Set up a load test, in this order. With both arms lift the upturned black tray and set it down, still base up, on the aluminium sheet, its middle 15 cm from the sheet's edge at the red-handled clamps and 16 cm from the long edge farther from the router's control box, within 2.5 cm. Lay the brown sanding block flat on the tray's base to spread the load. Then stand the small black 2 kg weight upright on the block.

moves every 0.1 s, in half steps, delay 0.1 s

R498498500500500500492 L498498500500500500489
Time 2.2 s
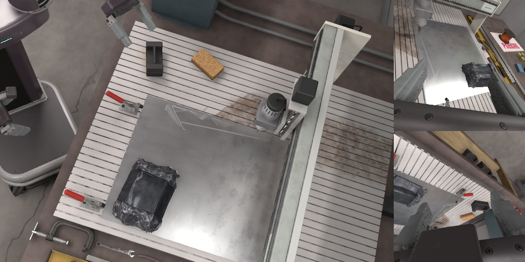C568 R412816381536590524446500584094e363706391 L493807442559542431435474429094e447715478

R507498490496498498500 L501498486502502500500
R520496477492494493484 L507498464506504500476
R541492457487488487500 L515500435512506501500
R559488438479482482481 L521500407518508501473e507482428
R572486425475480478500 L524500389522510502500e506478420
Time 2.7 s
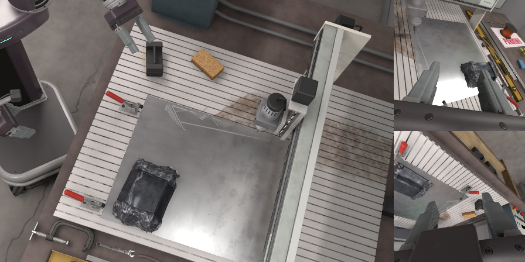C568 R419815374541589519440510580055e365707390 L496807432556547432432478430044e447713471

R580484418474478474481 L526502384524512502476
R582482416470478474500 L525500379524512502500
R582480416470478474481 L525498379524512502495
R580480418470476474500 L522496385522512502500
R582480416470476474487 L522496393522510502500
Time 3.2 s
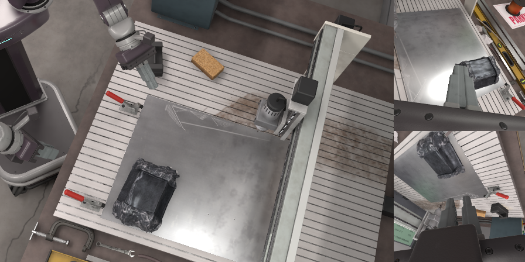C568 R441811351557582508431542558013e371716383 L503808399548563439425493434000e447710451

R582480416470478474500 L518498413518508501500
R582480418470478472500 L512498441512506501500
R578478423472478474500 L506496468506504500500
R571480431474480476500 L501496490
R554482446479486480500
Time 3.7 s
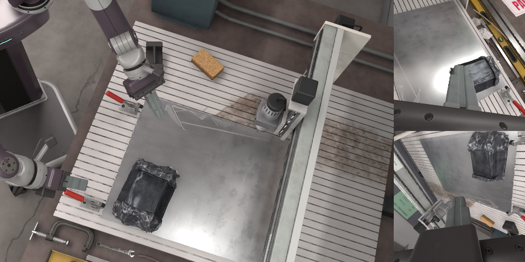C568 R466806327574567502435571525000e380736370 L508809382543571444421500439000e449711439

R537486461485490485500
R520492477491494489500
hold
R498496498
hold
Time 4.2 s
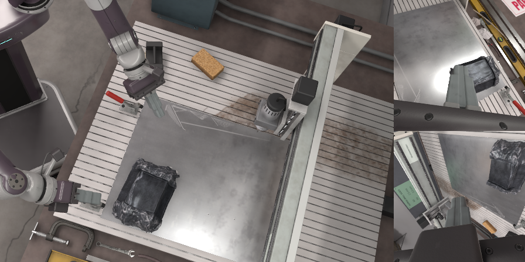C568 R472804321579562502439578516000e381743367 L508809382543571444421500439000e449711439

hold
hold
L496496500
R496496502
L494496502
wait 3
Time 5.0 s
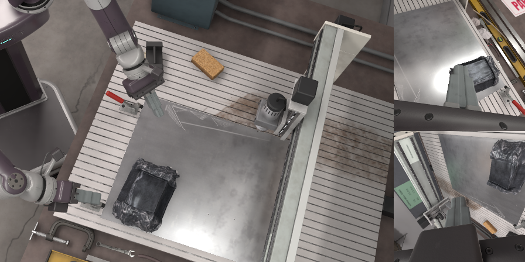C568 R472804321579562501439578517000e381743367 L507809382543571444421500439000e449711439

R496498502
R496502502e500506500 L498504502e502506498
R496512502e500516498 L498512502e502516498
R496522502e500526498 L498522500e502524498
R498530500e500534498 L496530500e502532498
R498538500e502542498 L496538502e502540496
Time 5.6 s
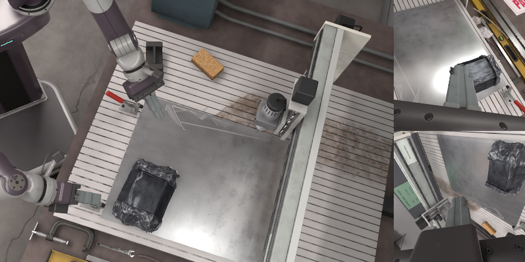C568 R471809321579562501439578517000e381747367 L507814382543571444421500439000e449716439

R496544502e502546498 L498542502e504544496
R496542502e500544500 L498542502e502544496
R498536502e500542500 L496536500e500540498
R496536502e500540500 L496534502e500540498
R496538502e500542498 L496536502e500540498
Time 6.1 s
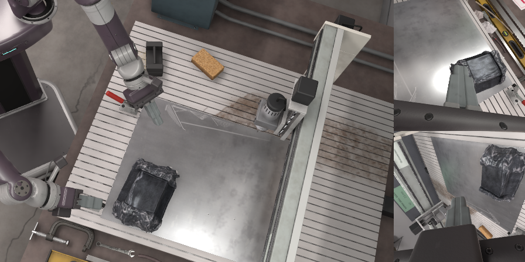C568 R471821321579562501439578516000e381759367 L507826382543571444421500439000e450728439

R496534502e500540500 L498534500e500540498
R498536502e500542500 L498536500e500542498
R498540502e502544498 L498538502e500542498
R498538502e500542498 L498538502e500540498
R496534500e500540500 L496536502e500540498
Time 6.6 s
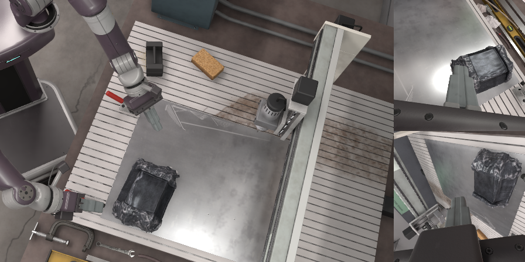C568 R471833322579562502439578517000e382770367 L507837382543571444421500439000e450739439

R496536500e500542500 L496538502e500540498
R496538502e500542500 L498536500e500540498
R498538502e502542500 L498536500e500542498
R498536502e500540500 L498536502e500540498
R498536502e500542500 L498536502e502540498
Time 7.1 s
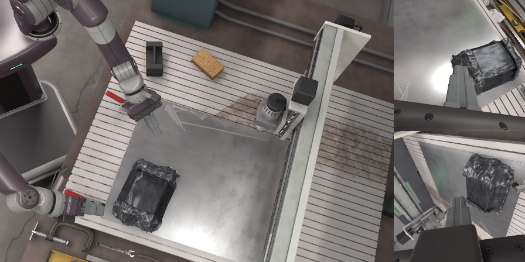C568 R471844322579562502439578517000e382781367 L507848382543571444421500439000e450750439

R498536500e500542498 L496536500e502540498
R496536502e500540498 L496536500e500538498
R496532502e500538500 L498532502e500538500
R498534500e500540500 L498536502e500540500
R498536502e502540498 L498536502e500540498
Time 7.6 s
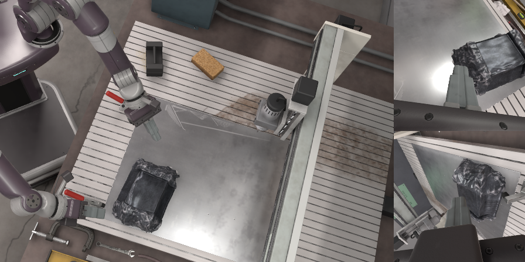C568 R471854321579561501439578517000e382792367 L507858382543571444421500439000e450760439

R496536502e500540500 L498534500e502538498
R496536500e500540500 L498534500e500538498
R498532500e500538500 L496532502e500536500
R498528502e500534500 L496526502e498532500
R498518502e500526500 L498518500e496526502
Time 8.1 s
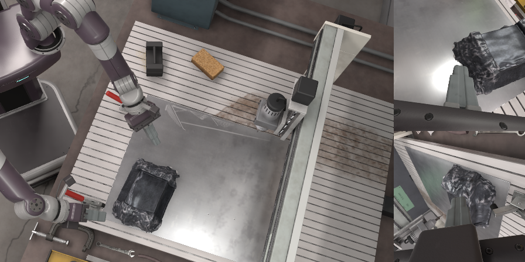C568 R471863321579562501439578517000e381800367 L507867382543571444421500439000e449769439

Re500516502 L498508500e498516500
Le500506498
hold
hold
R506516494490498501500 L500512498
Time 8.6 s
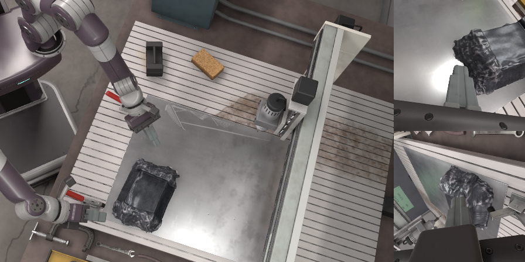C568 R471865321579561501439578517000e381803367 L507869382543571444421500439000e449772440

R515530487482496505500 L500524494
R523542482475494506500 L501534490
R528546480470492506500 L503538490
R528548478468492506500 L503540490
R528546480470494506500 L501540490
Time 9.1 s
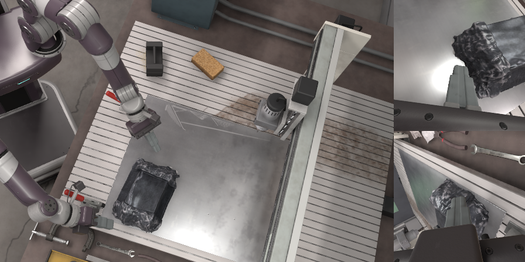C568 R478876316575565491434575494000e387816367 L508879379543571444421500439000e453779436

R523544492478496504500 L499540486
R514538501486496503500 L497536484
R507528511 L493526483
R505514518 L491512483
R503504520 L489502483
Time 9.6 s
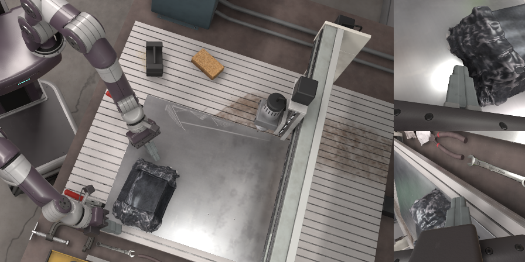C568 R483885316574566486433572484000e390825368 L508887375543571444421500439000e455786432

R501498518 L491498483
R499496512 L495496490
R501494510 L496494494
R501486508 L496486496
R501476508 L496476496
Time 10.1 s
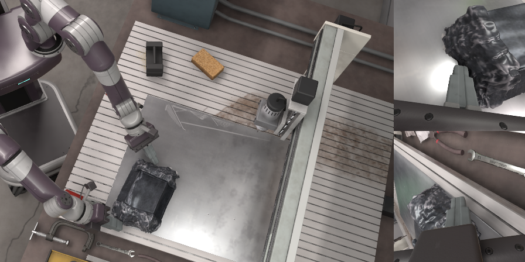C568 R483885318574566485432572484000e391823369 L507887373544571445422500438000e454787430

R499464510 L496460496
R499454510 L494452498
R501454508 L496454496
R501464508 L496464496
R502480506 L496478494
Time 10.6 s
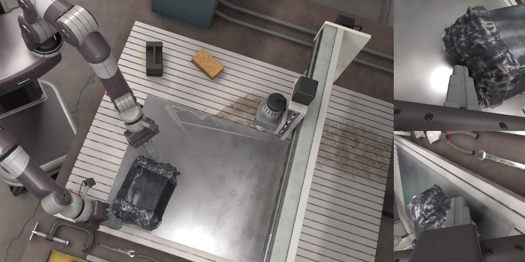C568 R483875318574566485432572484000e390816370 L507878373544571445422500438000e451781433

hold
R499498508
hold
hold
Re500512502 Le502500496
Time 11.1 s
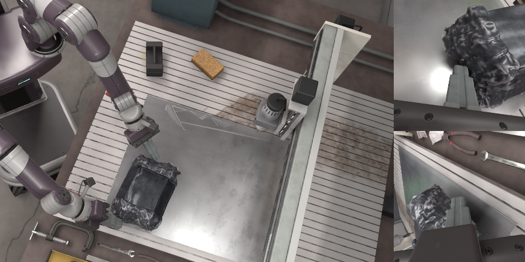C568 R483874318574566485432572484000e390814370 L507876373544571445422500438000e450779433

hold
R501496508
R501496508500498498500
hold
R501492514502504500500 L504492498498508500500
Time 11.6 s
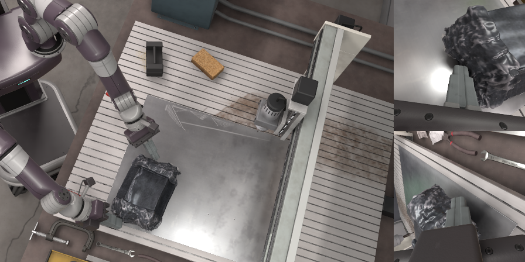C568 R483874318574566484432572484000e390815370 L507876373544571445422500438000e450779433

R502488522502510500500 L518486499498514498500
R506484532500518498500 L536482501498522498500
R505482540500524498500 L548482501500528500500
R507486545502528500500e507480547 L554486502500532500500
R509494547502532500500e508498553 L556492502500536500500e538504503
